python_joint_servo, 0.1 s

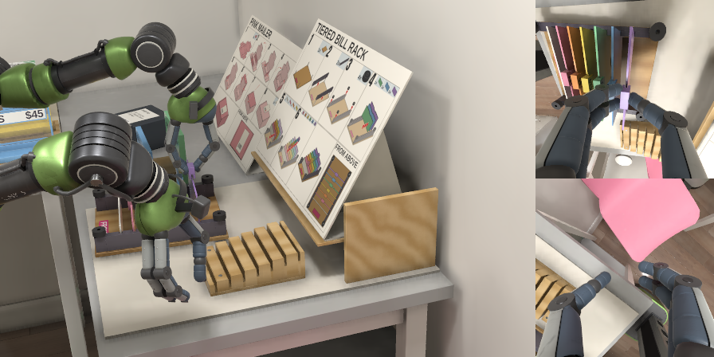R joints 32 -1 111 35 -86 105, 486 -408 129, 18 -19 -97, -73 -69 0, 38, tips 0 -28 145, 12 27 146, -12 27 146. L joints -23 18 89 -7 -74 -164, 579 14 126, -12 -3 -99, 99 -13 -11, 5, tips 0 12 144, 12 -11 146, -12 -10 147. Torso joints 694. Base. Camera 352 -1324 691, 25 88 -41, 95 -29 -5
right.servo_j([0.554, -0.011, 1.940, 0.612, -1.495, 1.826])
right.gripper.move(0.038)
right.move_thumb(0.000, -0.028, 0.145)
right.move_index(0.012, 0.027, 0.146)
right.move_middle(-0.012, 0.027, 0.146)
left.servo_j([-0.397, 0.317, 1.552, -0.117, -1.293, -2.856])
left.gripper.move(0.005)
left.move_thumb(0.000, 0.012, 0.144)
left.move_index(0.012, -0.011, 0.146)
left.move_middle(-0.012, -0.010, 0.147)
torso.move(0.694)
base.move(0.000, 0.000, 0.000)

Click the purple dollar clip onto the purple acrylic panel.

right.move_thumb(0.000, -0.027, 0.145)
right.move_middle(-0.012, 0.026, 0.146)
left.servo_j([-0.398, 0.316, 1.543, -0.117, -1.282, -2.854])
left.gripper.move(0.000)
left.move_thumb(0.000, -0.015, 0.129)
left.move_index(0.012, 0.011, 0.134)
left.move_middle(-0.012, 0.015, 0.134)
